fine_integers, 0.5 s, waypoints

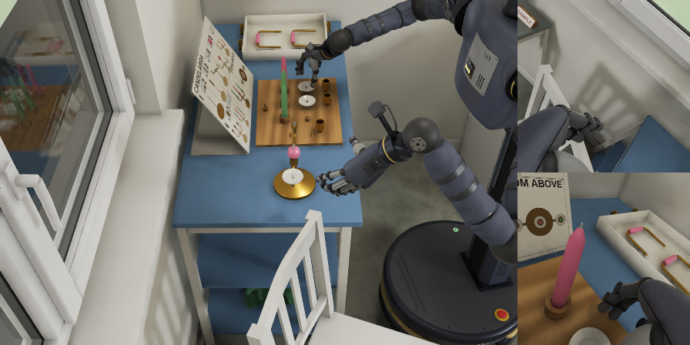R 444 -517 72, 24 8 -97, 31 -95 0, 68, tips 15 5 125, 24 88 125, 6 89 125, -10 40 66, -21 39 59. L 552 218 394, 25 -80 -55, -75 -52 42, 96, tips 15 12 123, 21 -106 124, 4 -106 125, -13 -107 122, -28 -104 102. Base. Camera 843 1122 1332, -9 -69 -72, -98 18 -6
44437,-51688,7172,-30354,-4772,-3945,6793,1516,536,12452,2419,8808,12514,597,8850,12536,-958,4016,6576,-2142,3936,5938,55176,21821,39366,20996,-8215,7633,9600,1504,1196,12310,2112,-10563,12425,398,-10617,12530,-1256,-10692,12153,-2814,-10437,10222,0,0,0

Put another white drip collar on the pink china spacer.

44463,-51655,4685,-30447,-4740,-3891,6802,1531,542,12455,2416,8825,12514,594,8866,12538,-961,4008,6576,-2103,3857,5876,55128,21838,39399,20988,-8218,7641,9600,1502,1196,12309,2112,-10563,12425,398,-10616,12531,-1257,-10692,12153,-2814,-10436,10223,6,-1,1
